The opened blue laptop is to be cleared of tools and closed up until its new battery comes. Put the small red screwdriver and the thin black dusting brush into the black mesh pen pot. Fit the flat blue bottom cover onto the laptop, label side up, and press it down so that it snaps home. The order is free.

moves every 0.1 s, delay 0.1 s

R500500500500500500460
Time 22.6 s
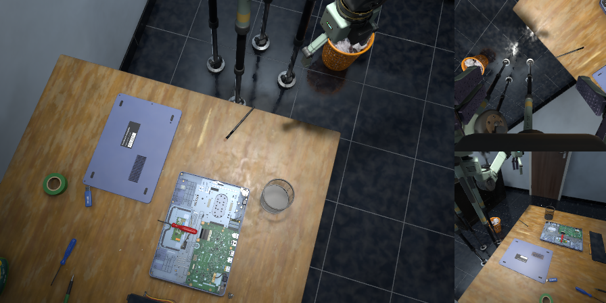C575 R554680355500600500412500453120e626656394

R491506491500498500460
R478514477500494500460
R469520467499491500460e480498468
R465522464499490501460e478507458
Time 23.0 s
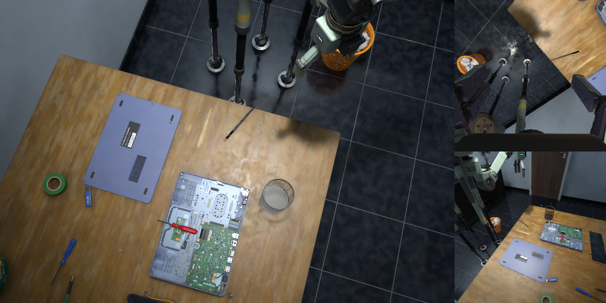C575 R546685346500600500416500446102e621654386

R465523464499490501460e476515453
R464524463499490501460e473512458
R463524462498490501460e471509464
R463523462498490501460e469514463
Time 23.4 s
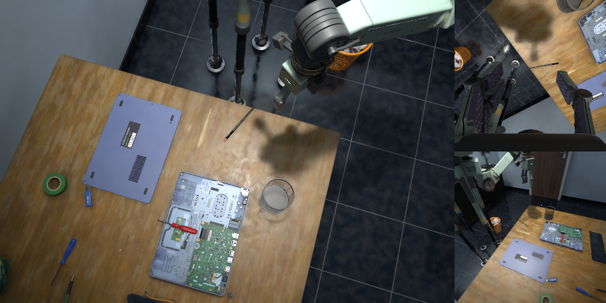C575 R531694331500600500424499435065e610659369

R463523463498490501463e468515464
R464524463499491501500
R464523463498490501500
R464523462498490501500
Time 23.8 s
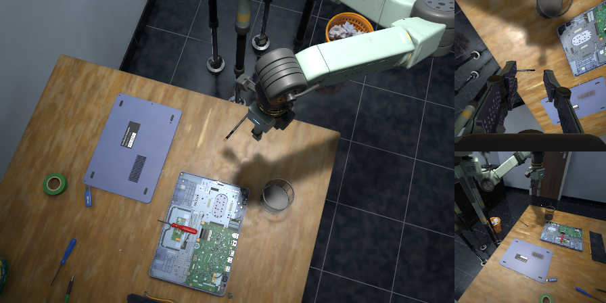C575 R516704316499600499434499425029e595664355

R464524462498490501500
R464524463498490501500
R464523463498490501500
R464523463499490501500
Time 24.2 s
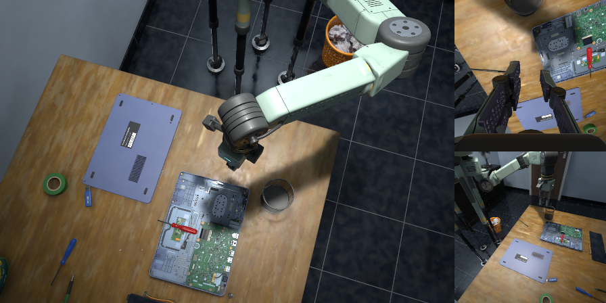C575 R501714300499600498446497416028e578668346

R464523463499490501500
R464523463498490501500
R464524463498490501500
R464524463498490501500
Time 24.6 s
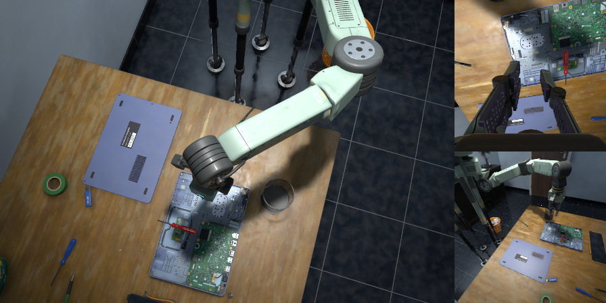C575 R486724284499600497459497409028e557676341

R466526464498491500500
R467531466498492500500
R475538473498493500500
R482547481498495501500
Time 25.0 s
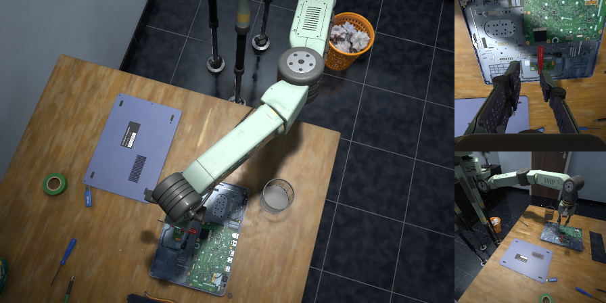C575 R473737271499600496470496405028e530686342

R490548488
R496545492499499500500
R498531496
R499515499
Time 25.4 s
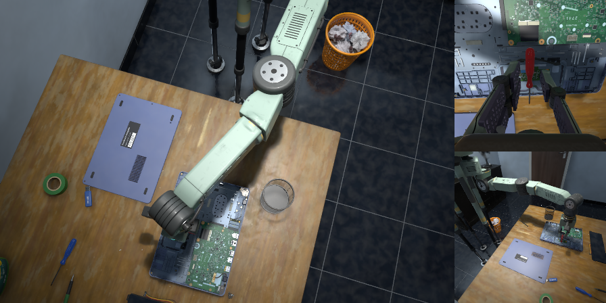C575 R470754267499600496472496404028e524696343

hold
hold
hold
R501501500
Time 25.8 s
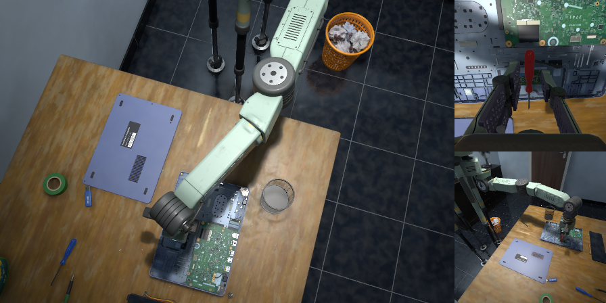C575 R470755267499600495472495404028e525696343

R502503500
R502505500
R502506500500501500500
R501506500
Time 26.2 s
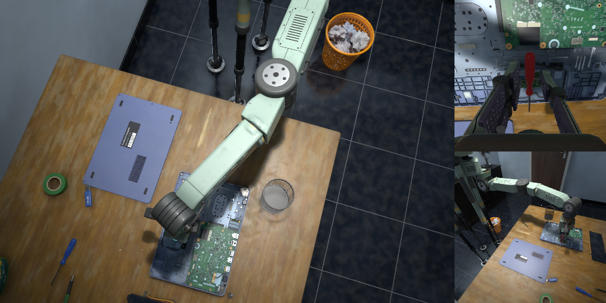C575 R471757267499600495472495404028e527697342

R502505500
R502505499501500500500
R501504499
R499503500
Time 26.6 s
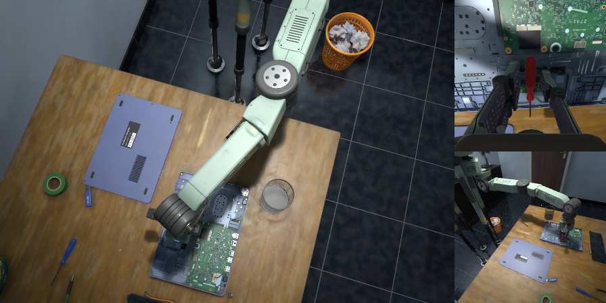C575 R471759267499600496472496404028e526698342

R500502500
R500502500
R500503500
R500500500
hold
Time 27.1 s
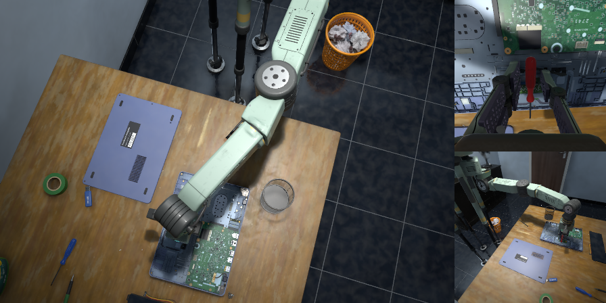C575 R471759267499600496471496404028e526698342

hold
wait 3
R500501500500500500490
R500501500500500500481
R500502500
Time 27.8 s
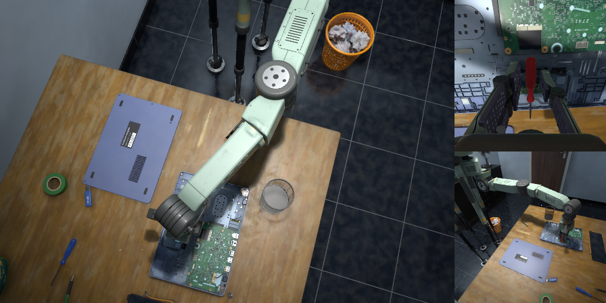C575 R471759267499600496472496404021e526698342

hold
hold
hold
R500501499500500500495
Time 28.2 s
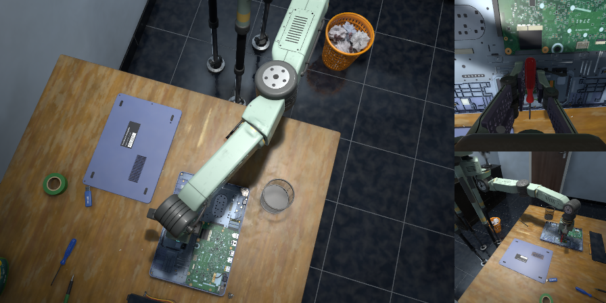C575 R471760267499600496471496404013e526699342

hold
hold
hold
hold
R500487500499501500500
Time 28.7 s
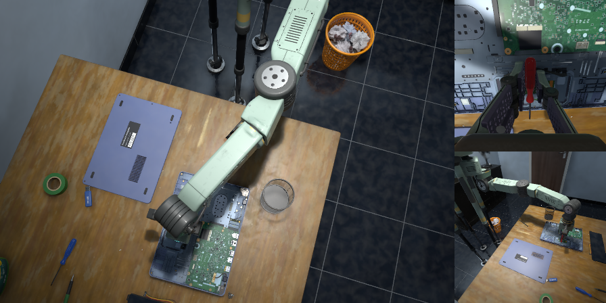C575 R471760267499600496471496404013e526699342

R501473501499501499500
R506464502497503497500
R511467504495506495500
R517469503493508492500
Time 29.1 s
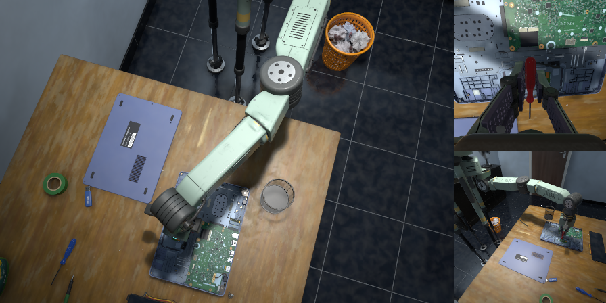C575 R474747268503600491466492406013e532691341

R521471504491510491500
R523471505490512489500
R524473505490512489500
R523474504490512489500
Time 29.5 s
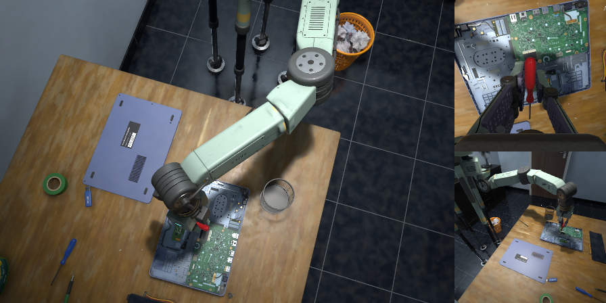C575 R483735270514596475450485415013e545679341

R524477504490512489500
R526479505490512489500
R526482505490511489500e530488504
R528484505490511488500e532499501
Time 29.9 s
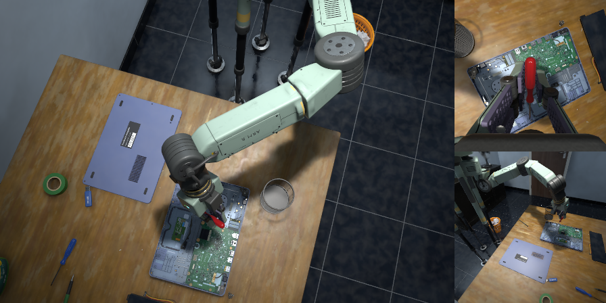C575 R494726272523587457433482428013e558670343

R528487505490511489500e534505500
R529488505489512489500e536502503
R530490506489512489500e537502505
R532492506490512489500e538503507
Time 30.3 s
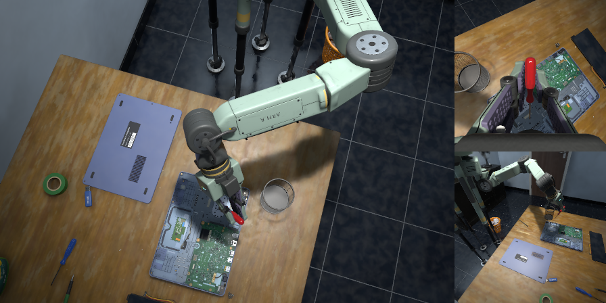C575 R506721274527575440419484443013e573671344

R533495506490511489500e538500510
R533496506490511489500e538504511
R533495506489512489500e539504513
R534496506489512489500e540504516
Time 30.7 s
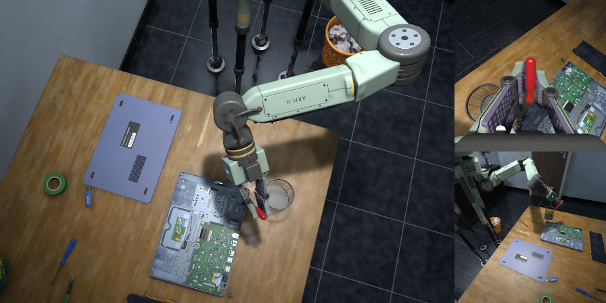C575 R520718277526560424409490461013e590673349

R533496507489511489500e539508517
R529497506491510490500e534508517
R524498505492509492500
R515499503495505495500
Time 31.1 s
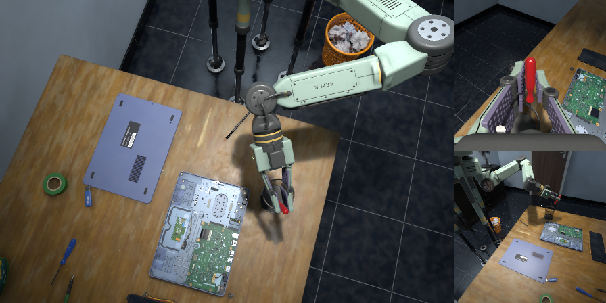C575 R532717279521545413403499476013e606674357

hold
hold
hold
R499512504
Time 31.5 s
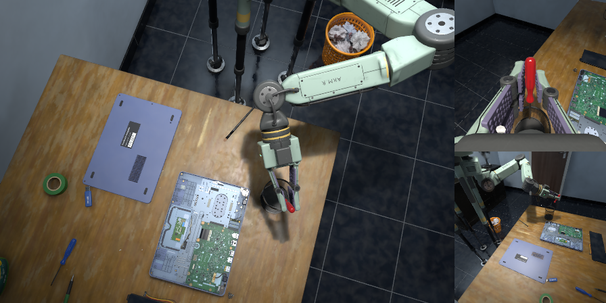C575 R534717279520544412403500477013e607674358

R498524508
R498532510
R498533510
R498531509
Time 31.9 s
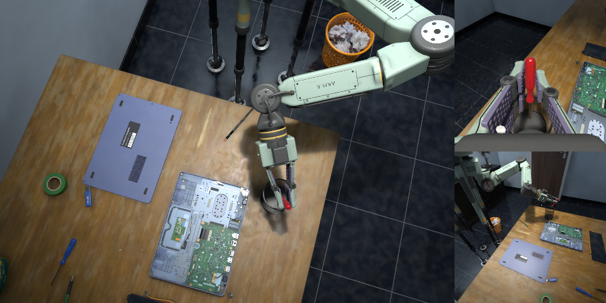C575 R533729283520543412403500477013e606679355

R498527508
R498522507
R499517505
R499510503
